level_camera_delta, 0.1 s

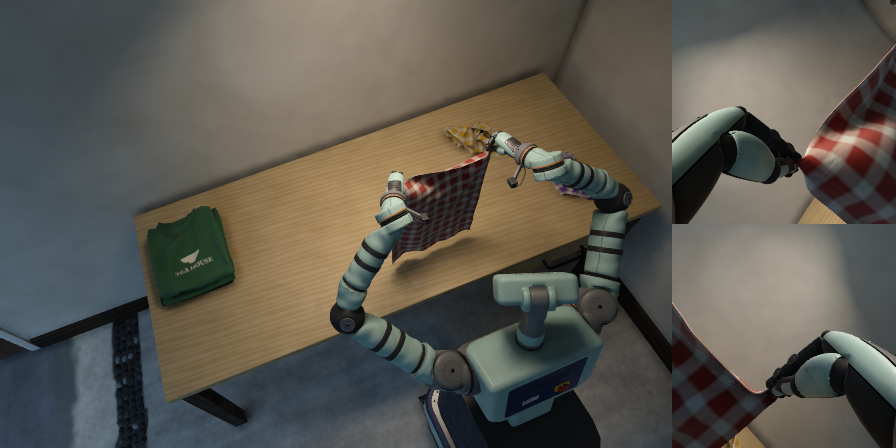R 337 1092 866, -27 85 46, -43 -53 73, 0, tips 10 39 105, 18 40 105, 3 42 107. L 67 1092 752, 2 88 47, -3 47 -88, 0, tips 11 -38 104, 19 -42 105, 4 -37 105. Base. Camera 2394, -8 86 50, 100 9 0

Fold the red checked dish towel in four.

R500500500t506532483i496480489m502486492 L500500500t506473485i496522488m501509494 B509558500
